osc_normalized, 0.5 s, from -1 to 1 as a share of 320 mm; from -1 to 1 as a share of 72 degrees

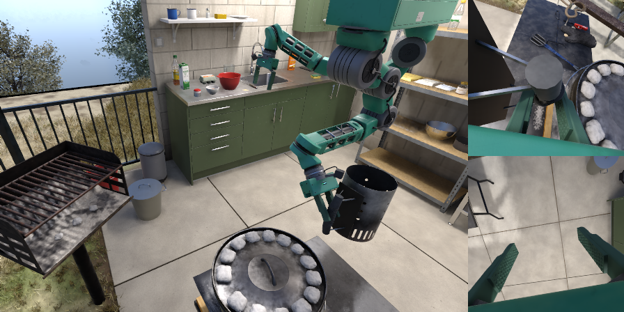R 542 24 556, 5 17 -98, 99 -12 3, 104. L -141 424 366, -70 20 -69, 24 97 4, 31. Base. Camera -355 1062 953, 62 -59 -53, -67 -74 3

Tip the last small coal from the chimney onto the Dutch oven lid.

[0.000, 0.000, 0.000, 0.000, 0.000, 0.000, -1.00, -0.001, 0.016, 0.051, -0.010, 0.005, 0.000, 1.00, 0.000, 0.000, 0.000]
